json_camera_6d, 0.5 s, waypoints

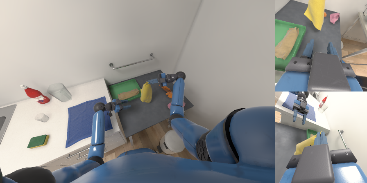R 91 -74 709, -97 15 19, -19 -96 -19, 3. L -81 104 758, 78 -3 62, 46 70 -55, 48. Base. Head -10 52. Camera 1635, 0 -61 -79
{"right": {"position": [0.091, -0.074, 0.709], "rotation": [-0.153, 0.224, -0.963, -0.189, -0.963, -0.194], "gripper": 0.003}, "left": {"position": [-0.081, 0.104, 0.758], "rotation": [0.418, -0.714, -0.562, 0.459, 0.700, -0.547], "gripper": 0.048}, "base": [0.000, 0.000, 0.000], "head": [-0.176, 0.909]}

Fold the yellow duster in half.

{"right": {"position": [0.091, -0.074, 0.709], "rotation": [-0.153, 0.224, -0.962, -0.189, -0.963, -0.194], "gripper": 0.004}, "left": {"position": [-0.081, 0.104, 0.758], "rotation": [0.419, -0.714, -0.561, 0.460, 0.699, -0.547], "gripper": 0.048}, "base": [0.000, 0.000, 0.000], "head": [-0.176, 0.909]}
